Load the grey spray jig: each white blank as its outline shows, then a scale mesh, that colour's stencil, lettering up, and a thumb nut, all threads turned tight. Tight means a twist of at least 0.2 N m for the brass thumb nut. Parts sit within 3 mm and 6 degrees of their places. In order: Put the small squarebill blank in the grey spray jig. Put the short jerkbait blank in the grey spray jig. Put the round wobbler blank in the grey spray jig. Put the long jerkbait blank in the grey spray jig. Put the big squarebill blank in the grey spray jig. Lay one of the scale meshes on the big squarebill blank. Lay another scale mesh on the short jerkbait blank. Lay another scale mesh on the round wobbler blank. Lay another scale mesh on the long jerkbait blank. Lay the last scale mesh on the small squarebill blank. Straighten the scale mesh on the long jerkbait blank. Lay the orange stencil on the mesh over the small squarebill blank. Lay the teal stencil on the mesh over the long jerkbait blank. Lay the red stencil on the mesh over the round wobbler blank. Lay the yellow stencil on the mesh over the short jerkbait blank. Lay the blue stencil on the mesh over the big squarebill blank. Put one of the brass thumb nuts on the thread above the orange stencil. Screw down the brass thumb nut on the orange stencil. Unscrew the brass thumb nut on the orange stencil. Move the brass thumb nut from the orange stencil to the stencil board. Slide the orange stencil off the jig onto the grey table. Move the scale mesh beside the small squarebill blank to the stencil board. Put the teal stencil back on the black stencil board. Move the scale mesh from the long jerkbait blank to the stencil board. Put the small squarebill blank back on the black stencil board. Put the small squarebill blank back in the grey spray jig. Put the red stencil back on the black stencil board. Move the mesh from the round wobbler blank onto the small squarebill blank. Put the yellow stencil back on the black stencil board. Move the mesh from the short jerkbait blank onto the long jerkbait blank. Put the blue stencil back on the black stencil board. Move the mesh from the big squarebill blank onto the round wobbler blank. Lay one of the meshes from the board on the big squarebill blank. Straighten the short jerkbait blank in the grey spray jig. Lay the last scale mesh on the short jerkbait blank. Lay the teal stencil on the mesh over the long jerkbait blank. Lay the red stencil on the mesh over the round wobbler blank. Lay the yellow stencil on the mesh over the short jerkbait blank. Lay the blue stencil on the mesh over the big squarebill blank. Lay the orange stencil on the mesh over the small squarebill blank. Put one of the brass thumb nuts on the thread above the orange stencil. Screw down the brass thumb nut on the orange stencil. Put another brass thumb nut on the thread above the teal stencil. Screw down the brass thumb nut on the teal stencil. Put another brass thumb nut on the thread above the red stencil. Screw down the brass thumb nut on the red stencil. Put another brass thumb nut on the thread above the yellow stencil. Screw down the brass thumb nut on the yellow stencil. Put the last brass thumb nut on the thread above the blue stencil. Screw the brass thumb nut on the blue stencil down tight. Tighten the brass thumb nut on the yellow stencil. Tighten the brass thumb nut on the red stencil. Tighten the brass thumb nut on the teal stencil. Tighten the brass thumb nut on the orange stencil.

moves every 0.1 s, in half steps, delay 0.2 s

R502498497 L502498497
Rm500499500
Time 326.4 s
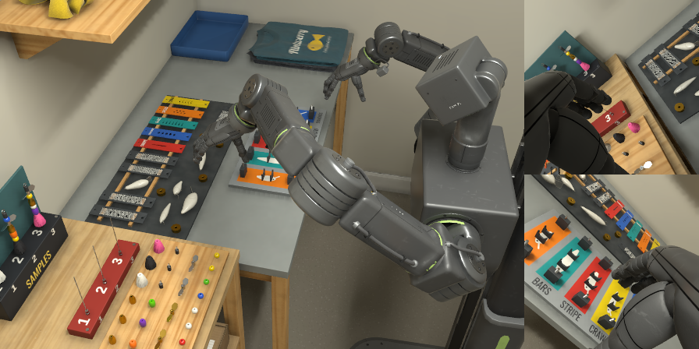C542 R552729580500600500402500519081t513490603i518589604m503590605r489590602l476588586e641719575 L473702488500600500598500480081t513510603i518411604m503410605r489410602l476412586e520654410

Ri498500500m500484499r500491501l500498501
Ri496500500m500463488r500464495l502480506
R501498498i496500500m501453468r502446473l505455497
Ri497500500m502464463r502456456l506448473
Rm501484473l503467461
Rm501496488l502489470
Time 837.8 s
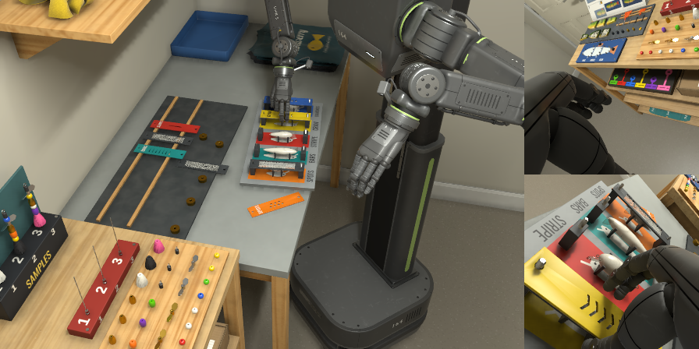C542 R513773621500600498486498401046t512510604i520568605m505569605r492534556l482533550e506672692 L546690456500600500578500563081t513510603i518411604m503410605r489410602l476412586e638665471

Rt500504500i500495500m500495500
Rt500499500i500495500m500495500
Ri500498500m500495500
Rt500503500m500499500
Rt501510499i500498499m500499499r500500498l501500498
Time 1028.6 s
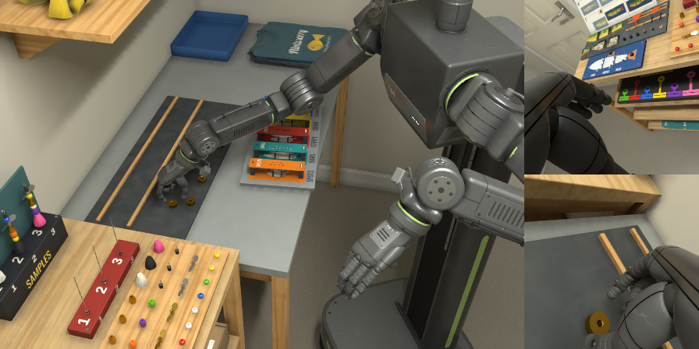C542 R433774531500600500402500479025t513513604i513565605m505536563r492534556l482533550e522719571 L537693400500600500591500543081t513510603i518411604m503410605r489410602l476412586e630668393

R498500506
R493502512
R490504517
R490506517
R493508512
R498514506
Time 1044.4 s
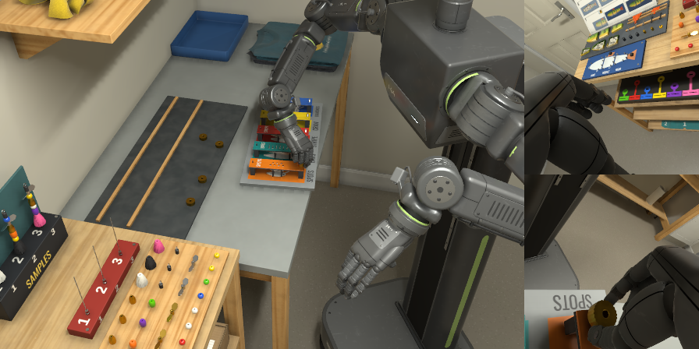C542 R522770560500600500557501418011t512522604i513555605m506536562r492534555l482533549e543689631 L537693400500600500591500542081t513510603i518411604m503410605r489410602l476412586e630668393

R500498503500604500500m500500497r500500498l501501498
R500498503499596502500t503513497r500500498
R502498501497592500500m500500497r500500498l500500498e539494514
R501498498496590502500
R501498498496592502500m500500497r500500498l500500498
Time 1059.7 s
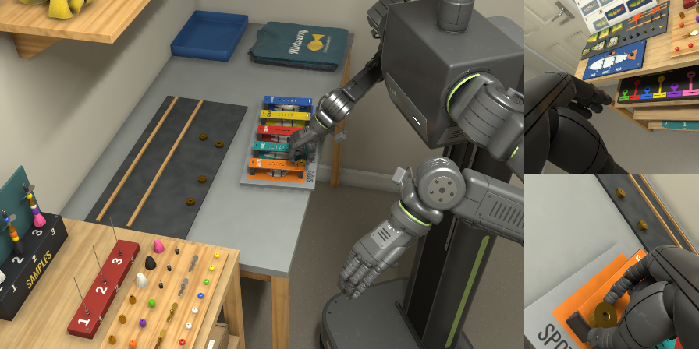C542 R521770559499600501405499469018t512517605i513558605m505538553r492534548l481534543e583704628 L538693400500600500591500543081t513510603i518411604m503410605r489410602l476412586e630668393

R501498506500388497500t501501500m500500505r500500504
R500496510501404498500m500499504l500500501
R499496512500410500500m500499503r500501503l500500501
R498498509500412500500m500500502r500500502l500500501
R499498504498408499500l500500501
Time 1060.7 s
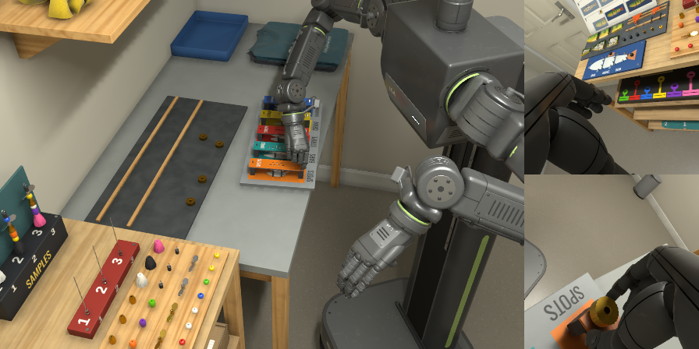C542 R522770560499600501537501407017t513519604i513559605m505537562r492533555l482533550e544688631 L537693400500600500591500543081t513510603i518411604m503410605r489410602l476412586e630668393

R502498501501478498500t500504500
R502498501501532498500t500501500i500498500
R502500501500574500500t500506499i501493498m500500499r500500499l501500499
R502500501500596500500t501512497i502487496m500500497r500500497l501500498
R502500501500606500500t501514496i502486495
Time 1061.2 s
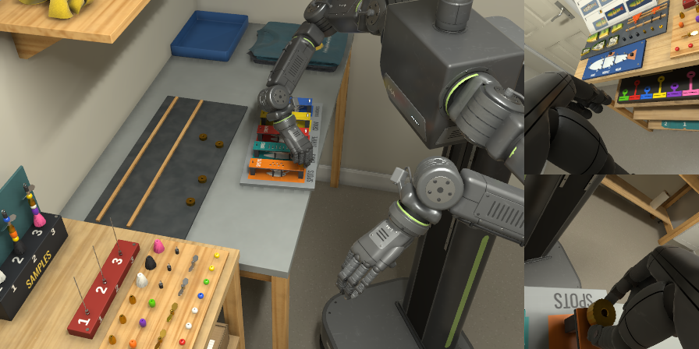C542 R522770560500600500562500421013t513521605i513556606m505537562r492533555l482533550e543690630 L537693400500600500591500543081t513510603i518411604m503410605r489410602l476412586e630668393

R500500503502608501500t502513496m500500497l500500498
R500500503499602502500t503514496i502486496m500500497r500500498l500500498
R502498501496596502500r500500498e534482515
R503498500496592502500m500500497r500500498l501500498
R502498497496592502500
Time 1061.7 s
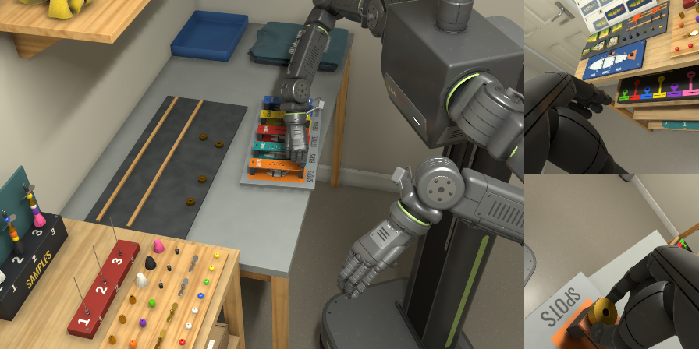C542 R521770560500600502491502400010t513524604i513555605m505537558r492533552l482533547e549681635 L538693399500600500591500543081t513510603i518411604m503410605r489410602l476412586e630668392

R500498497496596502500i502485495m500500498r500500498l500501498e603560501
R498498499498604503500m500500498r500500498
R499498504500610503500t505515496i502488496m500500498l500500498
R501498506500614503500
R501498506502614501500t506516496i502489497m500501499r500501499l500501499
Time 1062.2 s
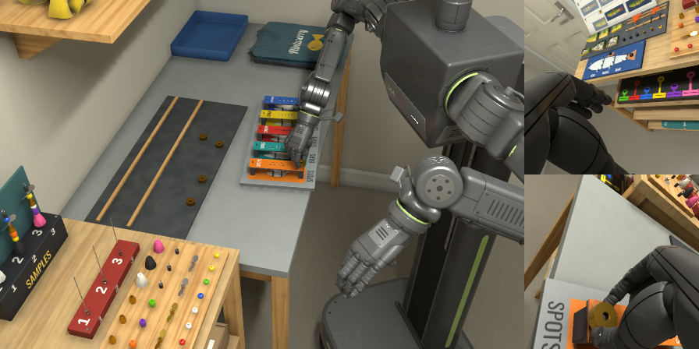C542 R521770559501600499429500429011t510521604i513552605m506537554r492533549l482534544e570694635 L537693400500600500591500542081t513510603i518411604m503410605r489410602l476412586e630668393

R502498504502614501500e642618374
R500498503502604501500
R502498501502590501500
R500498500502564501500t504513497i501489497r499501499
R500498500500536500500t504512497i501490497
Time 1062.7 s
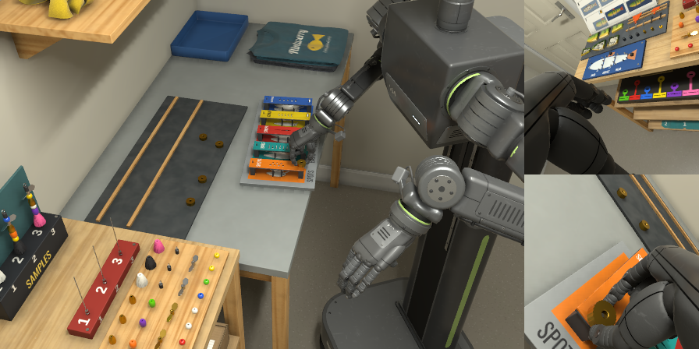C542 R521770560500600500400500501011t512522604i513553605m506538553r492534548l482535543e599717612 L538693400500600500591500543081t513510603i518411604m503410605r489410602l476412586e630668392

R500500500t504510497i501491497
Rt504509498i501493498r500501499
Rt503508498i501494498r500501500
Rt503510498i501492498
Rt502508498i501493498
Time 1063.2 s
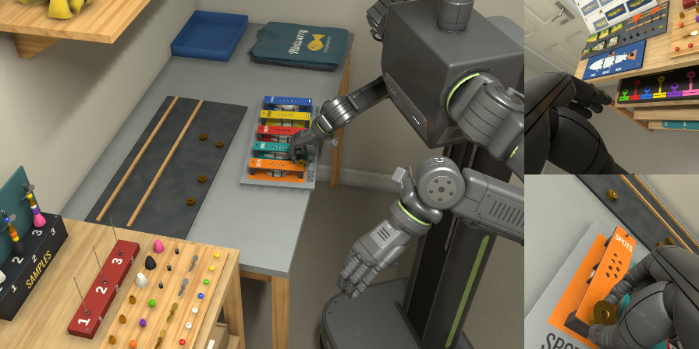C542 R522770560500600500403500522011t513522604i513554605m506538553r491535547l482535543e602721605 L538693400500600500591500542081t513510603i518411604m503410605r489410602l476412586e630668392

Rt500502500i500498500
R500498500499494502500t500499500i500501500
R500498500500470500500t500498500i500501500
R500500500500438500500t501498500i500502500e450448592
R499500502503402500500t501498500i500502500
R499500502500376500500t500494500i500507500m500499502r500499501l500500501
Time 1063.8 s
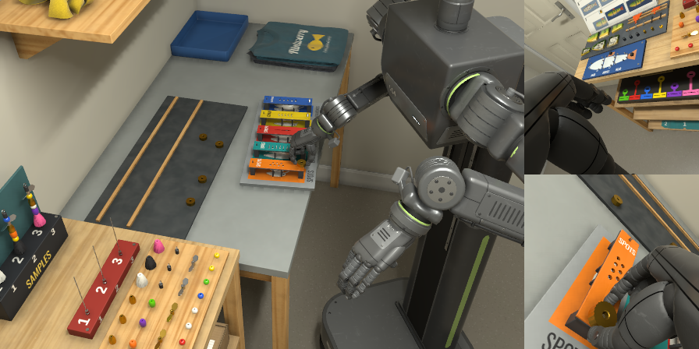C542 R521770560500600500400500507015t513520604i513556606m506538553r491536547l482535543e599717611 L538693399500600500591500543081t513510603i518411604m503410605r489410602l476412586e630668393

R500500500500360500500t500495500m500499505r500500503
R503500500498358499500m500499506r500499504l500498504
R503500502500376497500t500499500m500499506l500499503
R501498508500394497500m500500504r500498503l501498503
R500498510501408498500t500501500m500500503r500498503l501499502
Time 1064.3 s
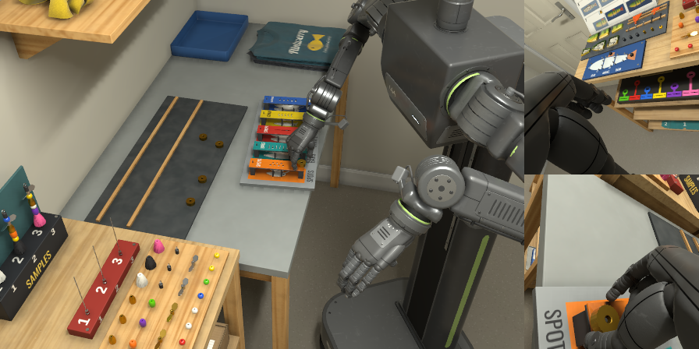C542 R522770558499600500437500422022t513515604i513563606m506536559r492535551l482533546e564691636 L537693400500600500591500543081t513510603i518411604m503410605r489410602l476412586e630668393

R499496512500412500500l501499502
R498496509500410500500r500500502
R499496504498406499500t500501500i500498500r500501502l500500502
R501496498497392498500t500505500i500494500
R504496495497376498500
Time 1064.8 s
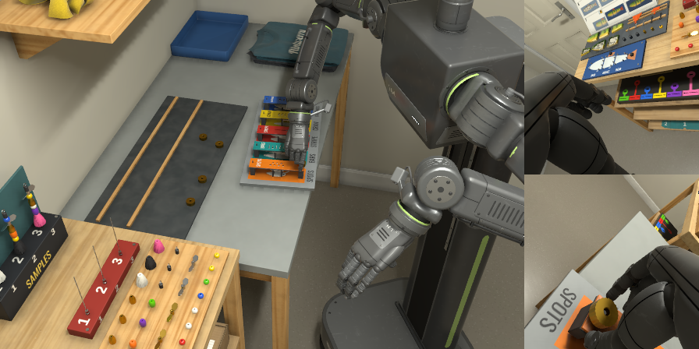C542 R522771561499600502500502400021t513516604i513563606m506536562r492533555l482532549e547682635 L537693400500600500591500542081t513510603i518411604m503410605r489410602l476412586e630668392

R504496495497376498500t500505500i500494500
R502496497497390498500t499504500i500495500
R501498498500438497500t499504500
R502498501501494498500i501496499
R502500501502548501500t500508498i501490497m500500499r500500498l500501499
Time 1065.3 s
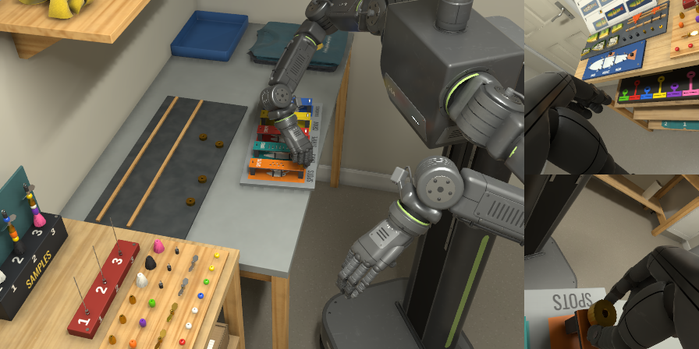C542 R522770560500600500570500429013t513521605i512556606m506536562r492534556l482532550e541693628 L537693400500600500591500543081t513510603i518411604m503410605r489410602l476412586e630668392

R502500501500582500500t501513496i502486495m500500497l501500498
R500500503500600500500r500500497
R500500503500608500500t503514496i502487496m500500497l501500498
R500500503499606502500m500500497r500500498l501500498
R502498501499600502500i502486496r500500498
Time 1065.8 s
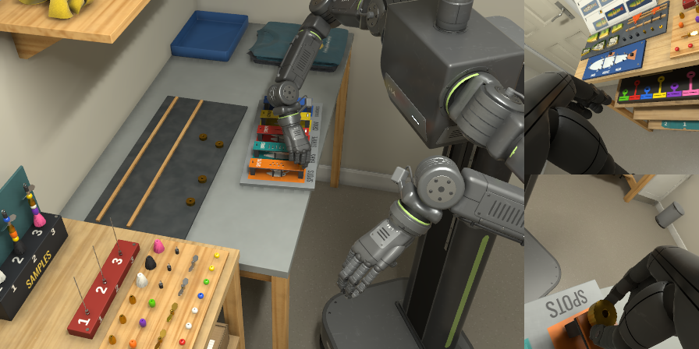C542 R522770560500600501524501403010t512523604i513554605m506536559r492534553l483533548e546685633 L538693400500600500591500543081t513510603i518411604m503410605r489410602l476412586e630668393

R503498500497594500500m500500497r500500498l500500498e538488516
R501498498497592500500
R501498498496592502500m500500497r500500498l500500498
R501498498498600503500e614570497
R500498500499606504500
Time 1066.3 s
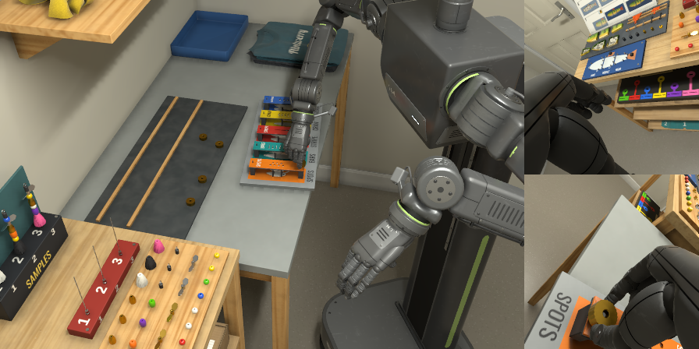C542 R522770560501600501456501410010t511522604i513554605m506536555r492533550l482533545e555684636 L537693400500600500591500542081t513510603i518411604m503410605r489410602l476412586e630668393

R499498504500612503500t506514497i502489497m500501499r500501498l500501499
R500498507500614503500t507513497i502491497
R501498506500614503500i501491497
R500498503502612501500t505511497i501492497r499501499l500501499
R502498501502602501500t505512497
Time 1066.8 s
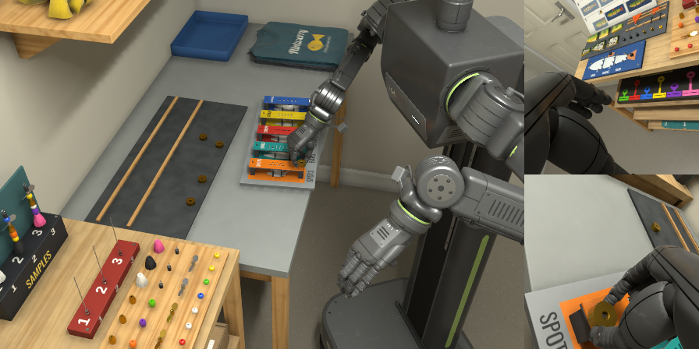C542 R521770560500600499405500468011t512521604i513553605m506537553r492534548l482534544e586706626 L538693400500600500591500543081t513510603i518411604m503410605r489410602l476412586e630668392

R502498501502584501500t503510498i501493498
R500498500500556500500t501504499i500497499r501500500
R500498500499526502500t499499500i500499500l500499501e513518465
R499500502500486500500t500498500i500501500
R499500502502448501500t500498500i500501500
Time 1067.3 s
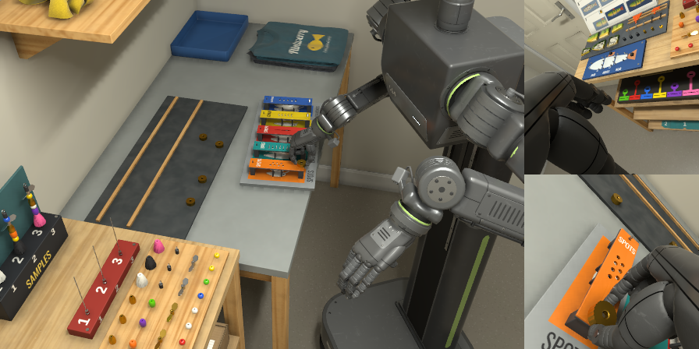C542 R521770560500600499402500521012t512521604i513555605m506537553r492535548l482534543e602721605 L538693399500600500591500543081t513510603i518411604m503410605r489410602l476412586e630668392

R500500503503408500500t500498500i500502500
R502500501500380500500t500495500i500506500m500500501r500499501e372380651
R500500500498362499500t500494500i500507500m500499505r499500503l501500503
R501500498498358499500t500496500m500500505r499499503
R502498501500372497500t500499500m499500505r499500506l500500502
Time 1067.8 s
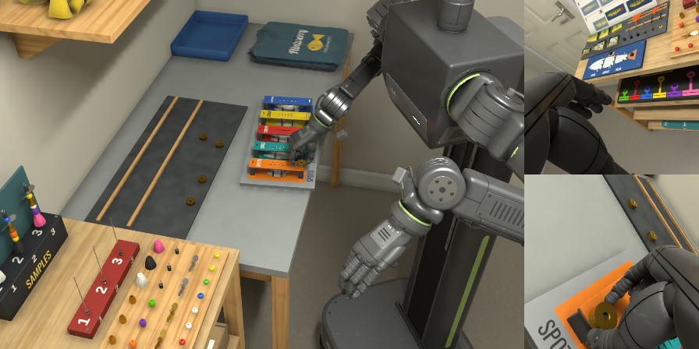C542 R522770559499600500410499457020t512516604i513560605m506537554r492534549l482533544e583703629 L538693400500600500591500543081t513510603i518411604m503410605r489410602l476412586e630668393

R500498507501392498500m499500505l500500501
R499498512501406498500l500500501
R499498512500410500500t500501500m500500503r500500502l500500501
R498496509500410500500l500500501
R499496504498408499500l500500501
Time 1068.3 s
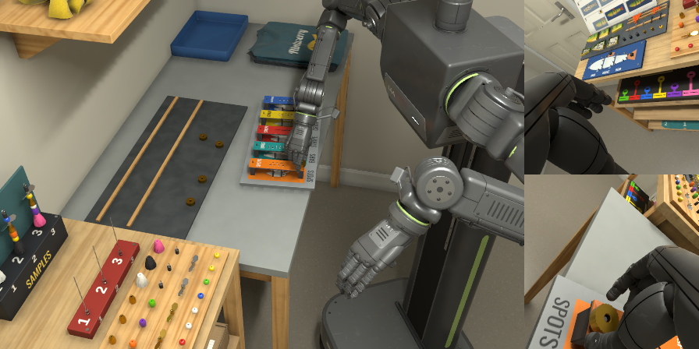C542 R522771559500600501471501404023t512515604i513563605m505536562r491534555l482533547e551682636 L537693400500600500591500543081t513510603i518411604m503410605r489410602l476412586e630668392

R501496498497396498500t500505500i500495500l501499502
R504496495497380498500
R504494495497374498500
R502494497497384498500t500504500i500495500l500500501
R501496498498426499500t500504500
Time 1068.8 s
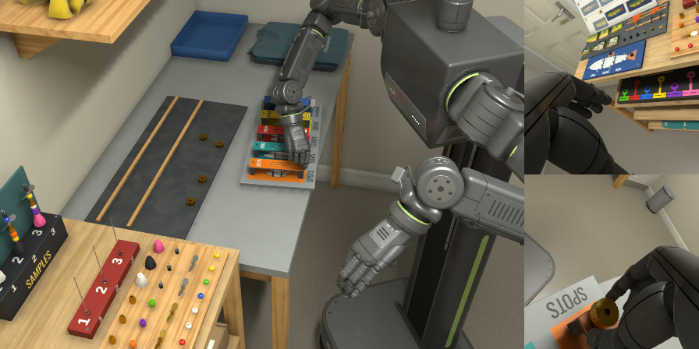C542 R522771560499600501547501412016t512519604i513559605m505537562r491534556l482532549e544688631 L537693400500600500591500543081t513510603i518411604m503410605r489410602l476412586e630668393

R500498500500484500500t500504500i500496500
R502500501500538500500t500502499i500497499
R502500501500576500500t500508498i501492498m500500498r500500498l500501498
R502500501500598500500t501513496i502487496m500500497l501500498
R500500503500608500500t502514496i502487496r500500497l501500498
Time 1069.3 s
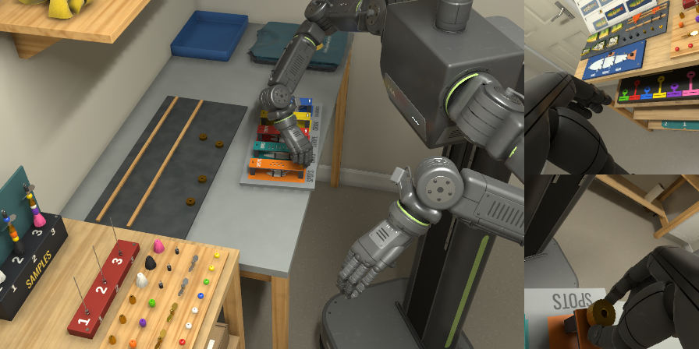C542 R522770560500600500556500417012t512522604i513555605m505537562r491534555l482533550e543690630 L537693400500600500591500542081t513510603i518411604m503410605r489410602l476412586e630668393

R500500503500608500500t503514496i502486496m500500497l501500498
R500500503499602502500r500500498
R503498500497596500500m500500497r500500498l500500498e537484517
R502498497496592502500r500500498l500500498
R502498497496590502500
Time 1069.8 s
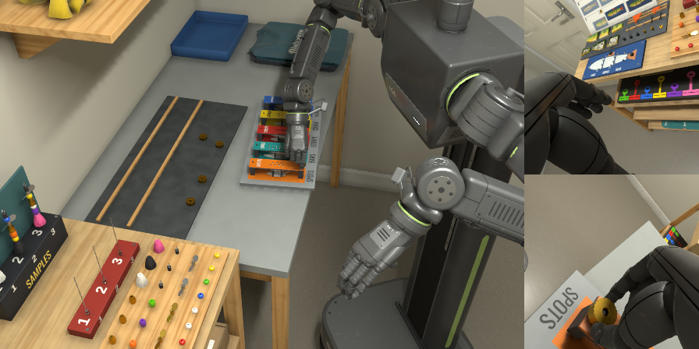C542 R521770560500600502483502402010t512524604i513555605m505537557r492534552l482533547e549681635 L538693399500600500591500543081t513510603i518411604m503410605r489410602l476412586e630668392

R501498498496596502500m500500498r500500498l500501498e609562501
R500498500498604503500
R499498504500612503500t506515496i501489496m500500498r500501498
R499498504502614501500
R501498506502614501500t507516496m500501498l500501499
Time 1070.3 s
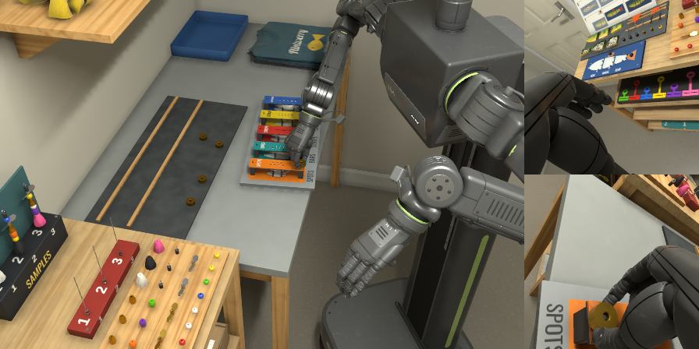C542 R521770559501600499423500436011t509522604i513552605m505537555r492534549l482534544e572695634 L537693400500600500591500542081t513510603i518411604m503410605r489410602l476412586e630668393

R500498503502614501500e641618368
R500498503502604501500t506516496r500501499
R502498501502588501500
R500498500502560501500
R500498500502534501500
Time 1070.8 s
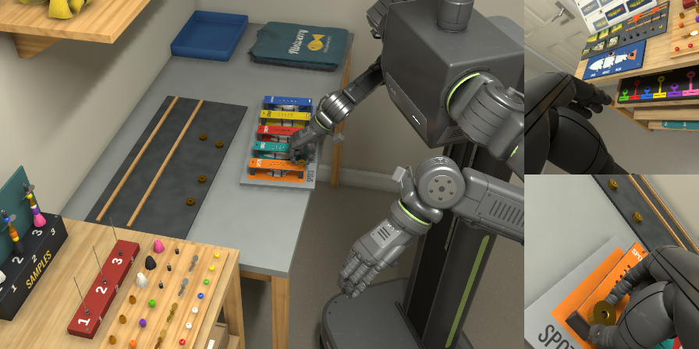C542 R521770560500600500400500508011t513522604i513554605m505538553r492535548l482535543e599718610 L538693400500600500591500543081t513510603i518411604m503410605r489410602l476412586e630668392

hold
hold
hold
R498498499499500502500t503513497i502489497r500501499
R498498499497496500500t501506499i501495499
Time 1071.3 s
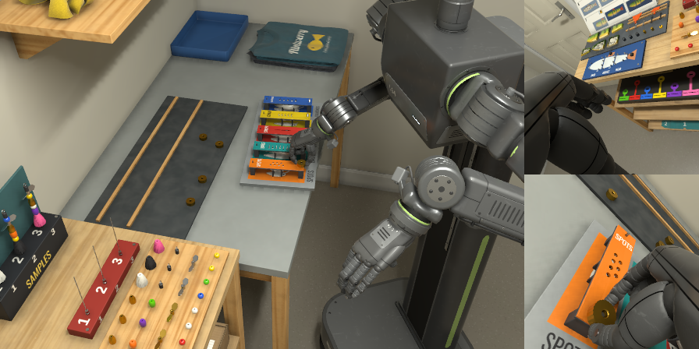C542 R522770560500600500403500523011t513523604i513554605m505538553r492535548l482535543e603721604 L538693400500600500591500543081t513510603i518411604m503410605r489410602l476412586e630668393

R498498499497472500500t500499500i500501500r500499500
R498500499500440500500r500499501e454452590
R498500499503402500500t501499500i500502500
R500500500503376500500t500498500i500502500e360376657
R502500501500360500500t500497500i500504500
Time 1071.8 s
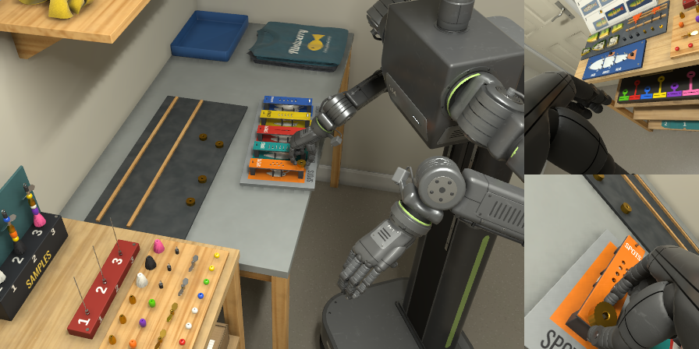C542 R521770559500600500400500493014t513520604i513556605m505538553r492535548l482535543e596714616 L538693399500600500591500543081t513510603i518411604m503410605r489410602l476412586e630668393

R502500501498358499500t499495500i500506500m500499504r500499502l500499501
R500500503500372497500m500500505r500499505l500498505
R500498507500390497500t499498500m500500505l500499503
R499496512501402498500i500502500m500500505
R498496513500408500500i500501500m500499504r500500502l500500501
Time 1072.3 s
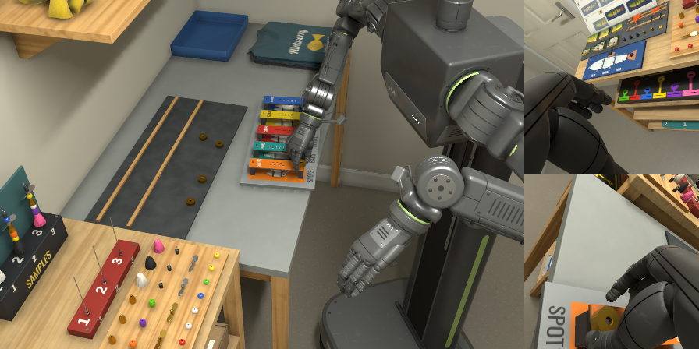C542 R522771558500600501450501413022t513515605i513562605m505537557r492534552l482533547e558687636 L537693400500600500591500543081t513510603i518411604m503410605r489410602l476412586e630668393

R498496509500410500500m500499504
R500496503498410499500r500500502
R502496497497400498500t500506500i500495500r500500502l501500503
R504496495497380498500t500505500
R502496497497374498500t500505500
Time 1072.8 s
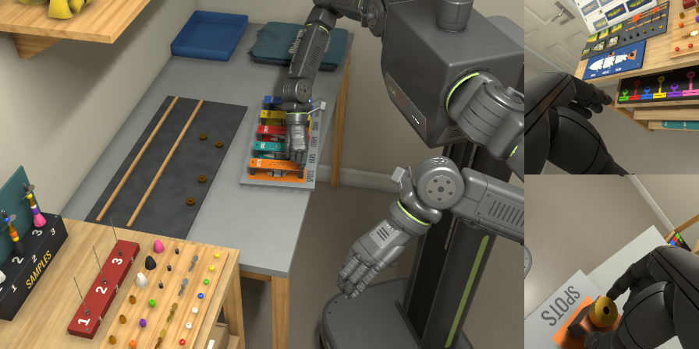C542 R522771560499600502516502401021t512516605i513562605m505536562r492534555l482533548e546684634 L537693400500600500591500542081t513510603i518411604m503410605r489410602l476412586e630668393

R502496497497384498500t500504500i500495500
R500498500498426499500t500504500
R500498500501482498500t500503499
R502500501503538500500t500507498i501494498m500500498r500500498l500500499
R503500502502578501500t501513496i502488496m500500497l500500498
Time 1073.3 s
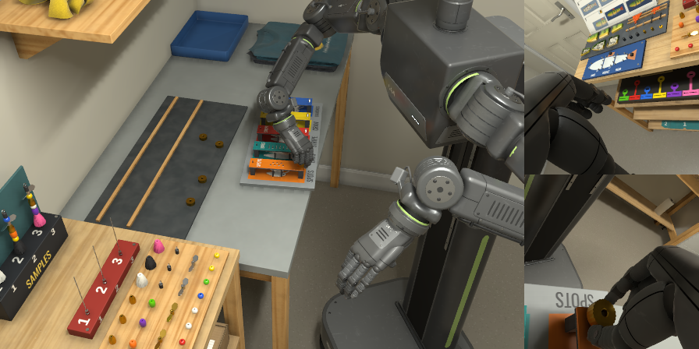C542 R522770560500600500573500432013t513521605i513557605m505536562r492534556l482533550e540693627 L537693400500600500591500542081t513510603i518411604m503410605r489410602l476412586e630668393

R502500501499600502500t501514496i502487496r500500497
R502500501499608502500t503514496m500500497l501500498
R500500503500608500500i501488496m500500497r500500498l501500498
R499500502500604500500r500500498
R500498500497598500500m500500497r500500498l500500498e534482518
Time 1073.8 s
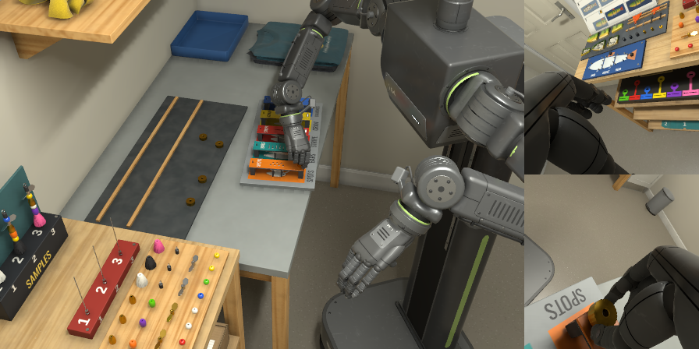C542 R522771560500600502515502401010t511524604i513555605m505536558r492534552l483533547e546684634 L538693400500600500591500543081t513510603i518411604m503410605r489410602l476412586e630668393

R502498497496596502500
R502498497496596502500m500500497r500500498l500500498e580536509
R501498496496600502500
R500498500498608503500
R498496503499614504500t506515496i502490497m500501499r499501498l500501499
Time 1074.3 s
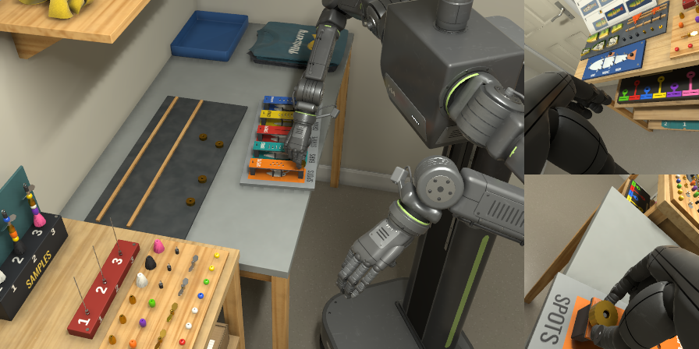C542 R522771559502600500447501415010t510522604i513553604m506536554r492534550l482533545e558686636 L537693400500600500591500542081t513510603i518411604m503410605r489410602l476412586e630668393

R498496506502616504500
R499498504503616502500
R500498503502616501500
R500498503502604501500t505516496r500501499l500501499
R502498501502588501500t504514497i501492498
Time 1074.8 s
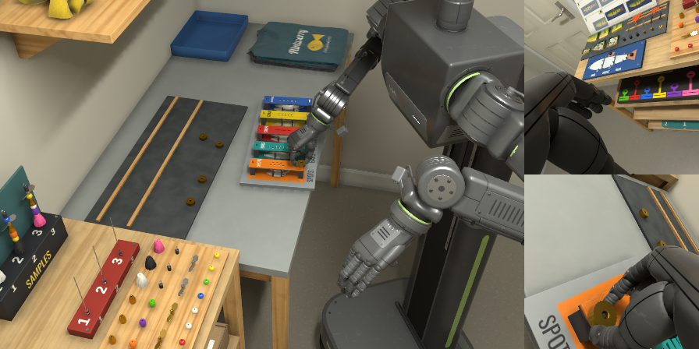C542 R521771560501600500402500482011t512522604i514553604m506537553r491534548l482534544e592711621 L538693400500600500591500543081t513510603i518411604m503410605r489410602l476412586e630668393

R500498500502558501500t501506499i500496499
R500498500499530502500t499499500i500499500r500499501l500499501
R499500502499488502500t500498500i500500499l500499501e489490522
R499500502500450500500t500498500i500501500
R499500502502410501500t500498500i500502500
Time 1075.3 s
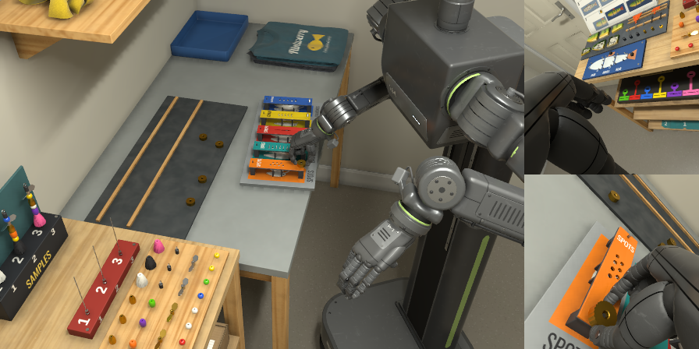C542 R521770560500600499402500519013t511521604i513555605m506537553r492534548l482534544e602720605 L538693399500600500591500543081t513510603i518411604m503410605r489410602l476412586e630668393

R500500500502382501500t500495499i500504500e372384654
R500500500500362500500t501495500i500506501m500499504r500500503l501499503
R503500500500356497500m500499506r500499503
R503498502500368497500t501499500m500499507r500500506
R500498507500390497500i499502500m500500505r500500504
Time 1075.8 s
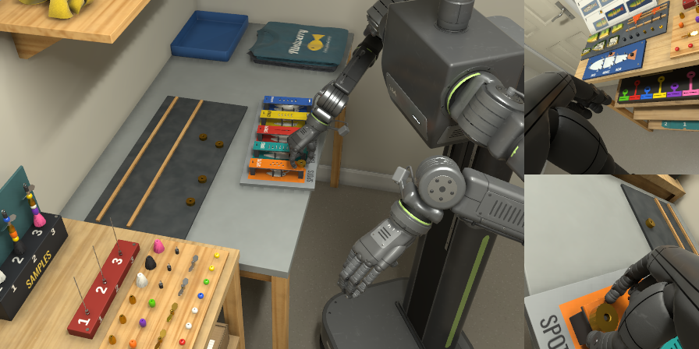C542 R522771559499600500421500439021t512515604i513561605m506536556r492534550l482533546e574698633 L538693400500600500591500543081t513510603i518411604m503410605r489410602l476412586e630668393

R499496512501406498500m500500503l500500501
R499496512500412500500m500501502r500500502l500500501
R498496509500412500500l500500501
R499498504498410499500l500500501
R501496498497402498500t500503501i500495500l500500502
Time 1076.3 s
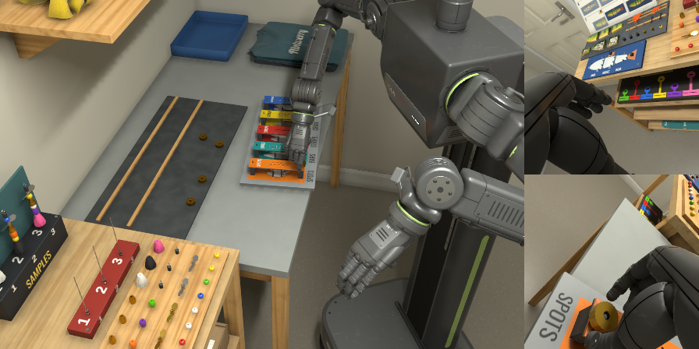C542 R522771560500600502483502401022t513515604i512563605m506537562r492533555l482533548e549681635 L537693400500600500591500543081t513510603i518411604m503410605r489410602l476412586e630668393

R502496497497384498500t500504501
R502496497497372498500t500504500i500494500
R502496497497380498500t500505500i500494500
R501496498498408499500t500505500i501500500
R500498500500466500500i500502500
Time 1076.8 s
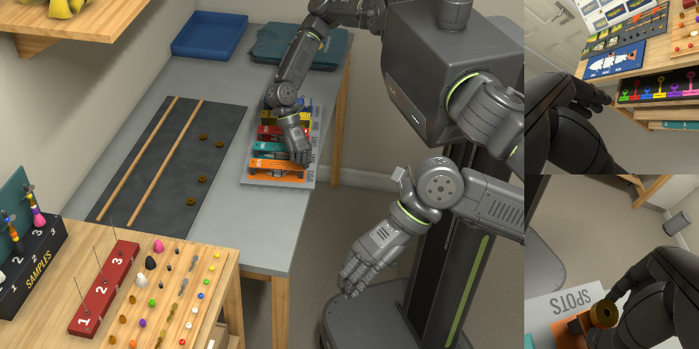C542 R522771560500600500561500421015t513520604i512557606m506537562r492533556l482533550e542691629 L537693400500600500591500543081t513510603i518411604m503410605r489410602l476412586e630668393

R500500500500522500500t500503499i501495499
R502500501500568500500t500508497i501488497m500500498r500501498l501500499
R502500501500594500500t501512497i502484496m500500497r500500497l501500498
R502500501500608500500t502513496
R499500502502610501500t503514497i502486496m500500497r500500498l500500498
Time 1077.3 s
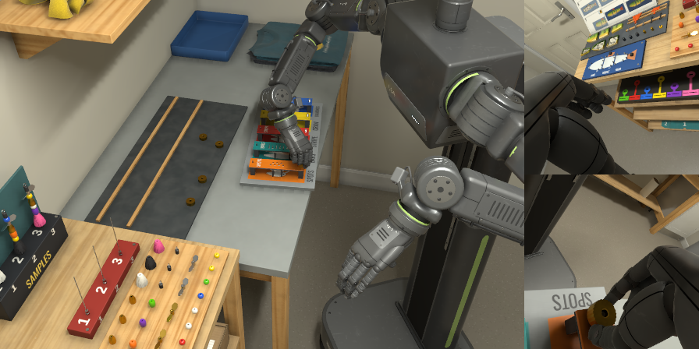C542 R522771560500600500550500413011t512522604i513554605m506537561r492534554l482533549e544689631 L537693400500600500591500542081t513510603i518411604m503410605r489410602l476412586e630668393

R500500503500606500500t503513496r500500498l500500498
R502498501499600502500m500500497r500500498e535476520
R503498500496596502500r500500498l500500498e553502516
R502498497496594502500
R501498498496598502500m500500498r500500498l500501498e610560502
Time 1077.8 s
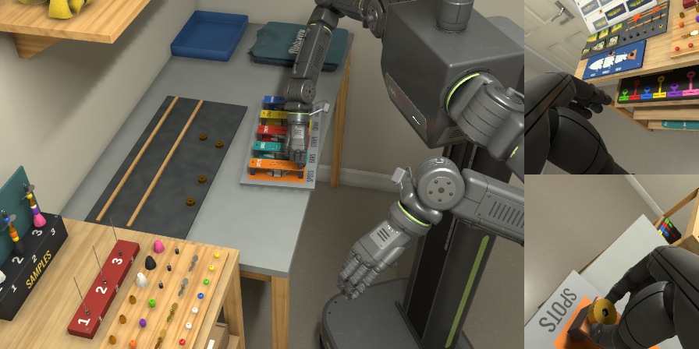C542 R522771560500600502476502403010t512523604i513554605m506537557r492533551l482533546e551682636 L537693399500600500591500543081t513510603i518411604m503410605r489410602l476412586e630668392

R500498500498606503500
R499498504500614503500t506514497i501489497m500500498r500501498l500501498
R500498507500618503500
R500498507503618502500t508514497i502490497m500501498l500501499
R501498506502616501500t507513497i501491497r500501499e650618360
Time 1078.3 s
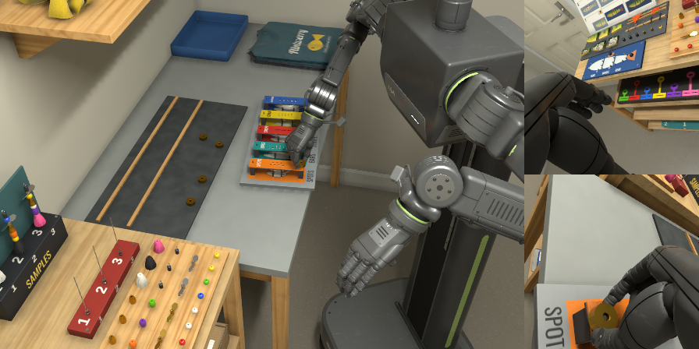C542 R521771559501600499416500446011t510521604i513552605m506537554r492534548l482535543e579701631 L537693400500600500591500543081t513510603i518411604m503410605r489410602l476412586e630668393

R500498503502608501500t506510498i501493497
R500498503502594501500t505508499i500494498
R500498503502568501500r499501499
R502498501502540501500t506513497i501490497
Rt507515496i502488496
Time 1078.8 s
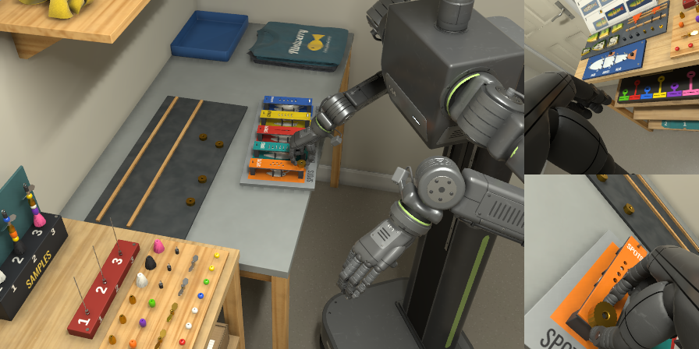C542 R521770560500600500401500515013t511521604i513554605m506538553r492535547l482535543e604720604 L538693399500600500591500543081t513510603i518411604m503410605r489410602l476412586e630668392

R500500503
Rt507513497
Rt507514496i501488496
Rt505511497i500491497
R500500503497500500500t502504499i500497499
Rt500499500i500501500
Rt500499500
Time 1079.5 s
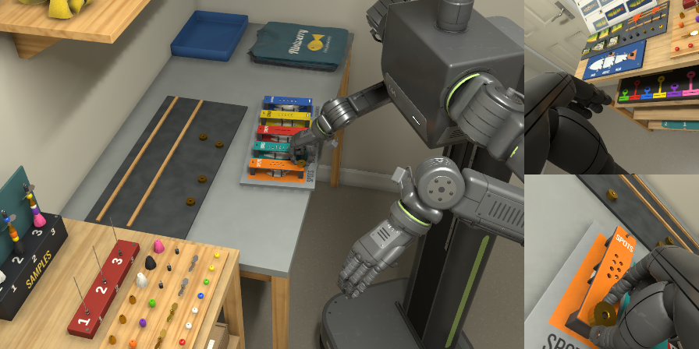C542 R521770560500600500403500523012t511521604i513554605m506538553r491536547l482535543e605722600 L538693400500600500591500543081t513510603i518411604m503410605r489410602l476412586e630668392

Rt500498500i500502500
Rt500498500i500502500
R500500500t501495500i500506500m500500501r500499501l500499501
Rt502495500i500507500m500499504r500498503l500500502
Rm500500505r500499505l500499503
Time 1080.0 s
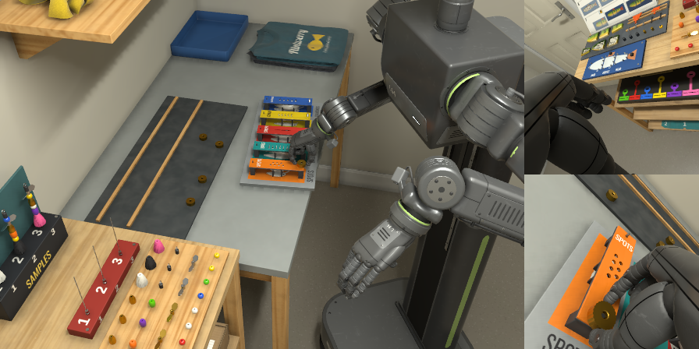C542 R521770560500600499403500523018t511518604i513558605m506538553r491536547l482535543e605722600 L538693400500600500591500543081t513510603i518411604m503410605r489410602l476412586e630668392

Ri499504500m500500505l501498505
Rm499500505r500500502
R500492503t500499500r500500502l500500502
R500478503m500499503l500500501e496496509
R490466503r500500502l500500502
